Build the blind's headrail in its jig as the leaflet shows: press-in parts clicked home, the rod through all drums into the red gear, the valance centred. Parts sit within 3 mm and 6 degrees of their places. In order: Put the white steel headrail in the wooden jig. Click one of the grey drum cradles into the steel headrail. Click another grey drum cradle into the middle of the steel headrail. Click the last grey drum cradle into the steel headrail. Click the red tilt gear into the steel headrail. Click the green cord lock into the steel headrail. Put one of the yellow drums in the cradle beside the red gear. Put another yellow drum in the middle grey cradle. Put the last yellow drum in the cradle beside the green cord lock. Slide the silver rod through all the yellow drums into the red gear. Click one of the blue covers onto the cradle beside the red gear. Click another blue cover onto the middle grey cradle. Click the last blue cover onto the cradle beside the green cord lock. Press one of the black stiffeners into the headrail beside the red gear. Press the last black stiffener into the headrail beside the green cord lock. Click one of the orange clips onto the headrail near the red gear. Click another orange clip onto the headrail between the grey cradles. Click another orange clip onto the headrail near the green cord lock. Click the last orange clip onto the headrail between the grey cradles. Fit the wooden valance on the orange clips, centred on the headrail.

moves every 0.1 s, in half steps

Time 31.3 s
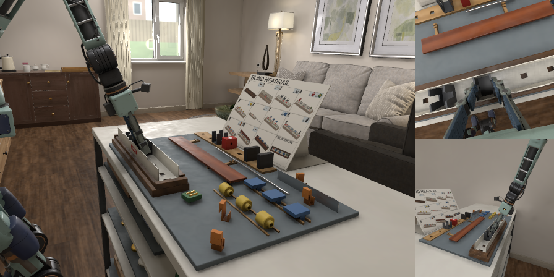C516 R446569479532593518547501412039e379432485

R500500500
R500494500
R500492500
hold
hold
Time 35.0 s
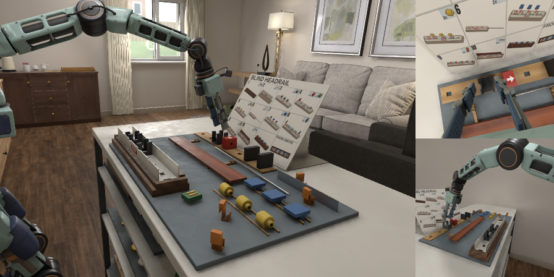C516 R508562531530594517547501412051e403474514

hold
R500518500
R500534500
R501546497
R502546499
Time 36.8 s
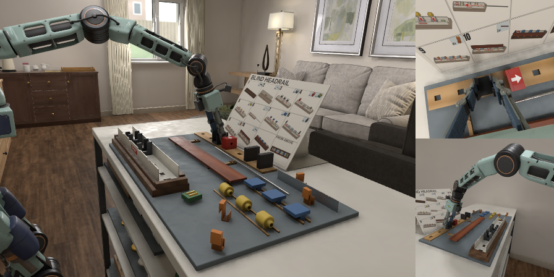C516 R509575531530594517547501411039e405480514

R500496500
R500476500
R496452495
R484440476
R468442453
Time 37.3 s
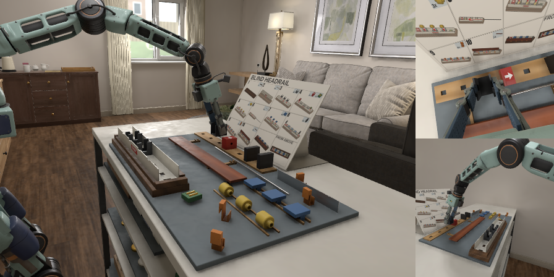C516 R506565527531594517547501412039e403473513

R453460426e469424487
R439478408
R433488400
R432488398
R431490401
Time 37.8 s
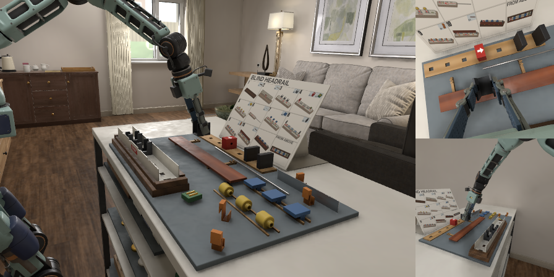C516 R489559501531593518547501412039e394452505

R431490401
R433490400e474456457
R433490400
R433490400
R433488400
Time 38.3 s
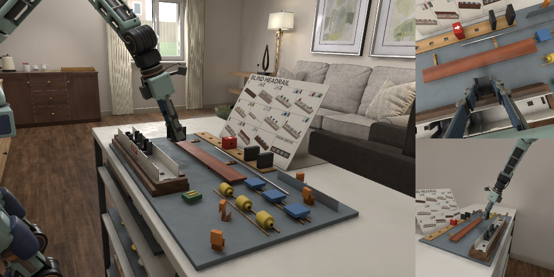C516 R471556474531593518547501412039e386438491

R432490402
R438494411
R456508434499500503500e496494474
R475522460
R491520484
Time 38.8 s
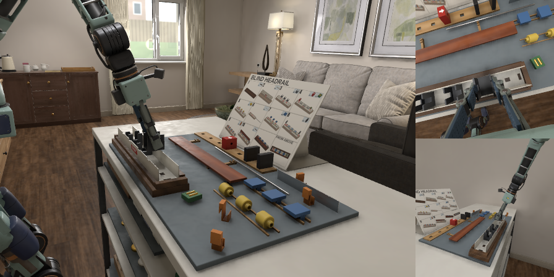C516 R459558456531594517547501412039e382434480

hold
hold
R500500500
hold
hold
R498518501
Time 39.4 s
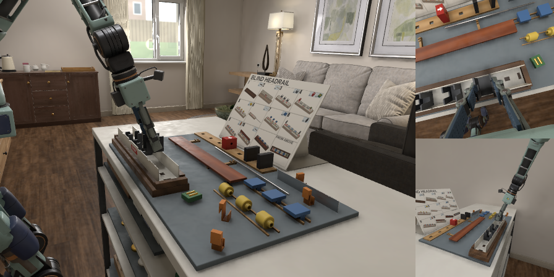C516 R459558456531594517547501412039e383434480

R498536501502498499500
R500542500
R500540500
R500528500
R498520501
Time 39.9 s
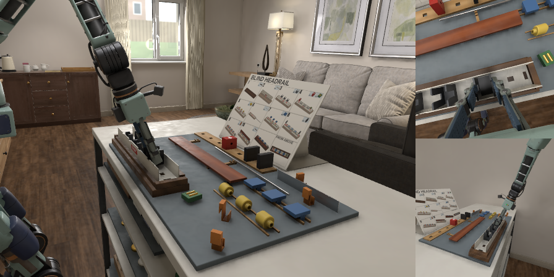C516 R459568456531593518548502412039e388439477

R498516501
R500518500
R500520500
R500526500
R498526501
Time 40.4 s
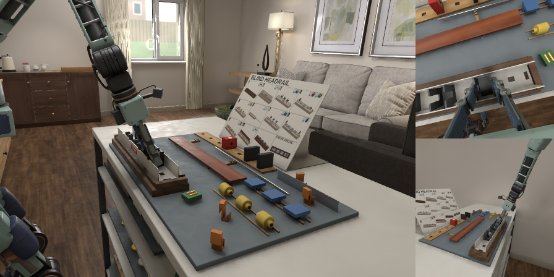C516 R459569456532593519548501412039e389439476

R498524501
R498518501
R500508500
R500500500
R500494500
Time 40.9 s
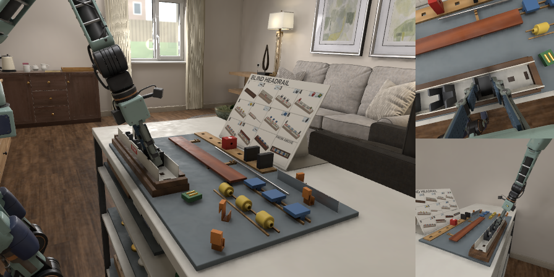C516 R459569456531593518548501412039e388439476

R500492500
hold
hold
hold
hold
R498502501
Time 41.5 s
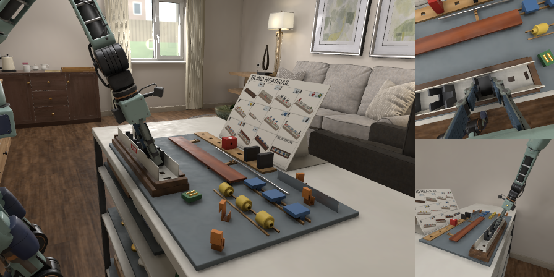C516 R459569456531593517548501412039e388439477

R498506501503500501510
R500504500501500502507
R500502500
R498502501500500500500
hold
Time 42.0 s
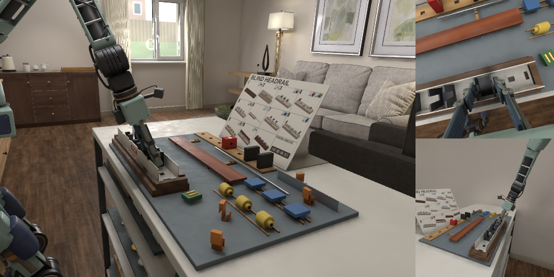C516 R459569456530594518548501412047e389439476

hold
R500496500
R500476500
R500454500
R503442501e473478519
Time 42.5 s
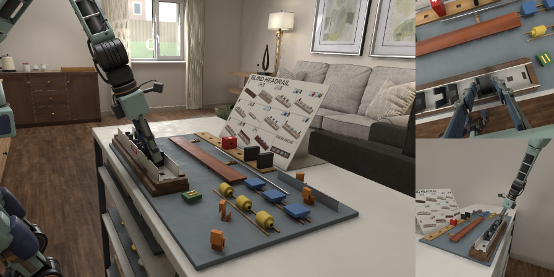C516 R459564456531593518548501412047e386437477

R509442507500500500496
R533462534502500499500
R561486559
R577504579501500497500
R585508586
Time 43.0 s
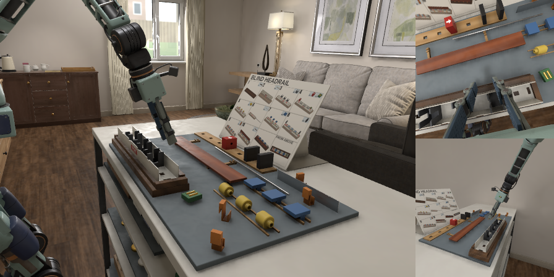C516 R470556468531593519548502412043e386438485

R585508586500502496500e534542547
R587508586502502495500e534546547
R587508586502500495500
R586508584502500495500
R588510587502500495500
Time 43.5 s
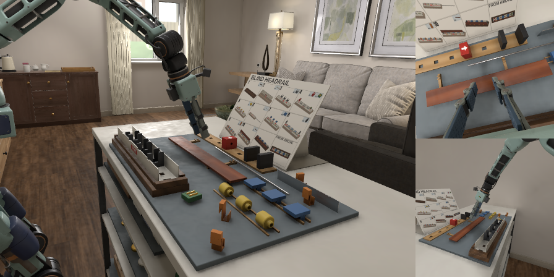C516 R493558492534592520547502412043e396451497

R585510586501500493500
R583508583
R580508580502502495500
R562512561502502495500
R540514540
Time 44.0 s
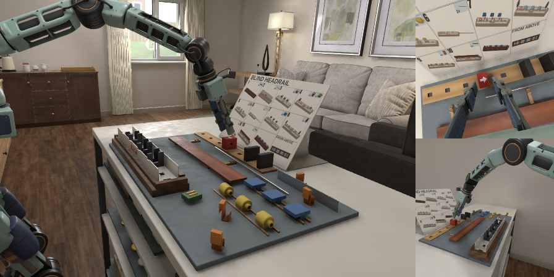C516 R514561513536591520546501411043e405471504

R519508516
R506504504
R502500499
hold
hold
